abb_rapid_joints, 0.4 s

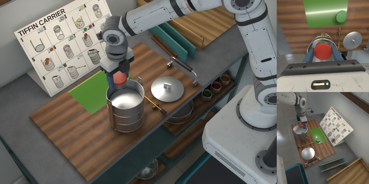R joints -39 22 101 0 57 40, 464 325 217, 0 0 -100, -1 -100 0, 58. Torso joints 504. Base. Camera -125 806 1105, 44 -43 -79, -70 -71 0
MoveAbsJ [-38.8,22.3,100.7,0.0,56.9,39.5], vmax, fine, tool0;
g_MoveTo 58.1;
Set_torso [504.2];
Set_base [0.0,0.0,0.0];

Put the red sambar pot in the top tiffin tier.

MoveAbsJ [-39.5,22.0,101.2,0.2,56.7,40.2], vmax, fine, tool0;
g_MoveTo 53.2;
Set_base [0.1,0.0,0.0];
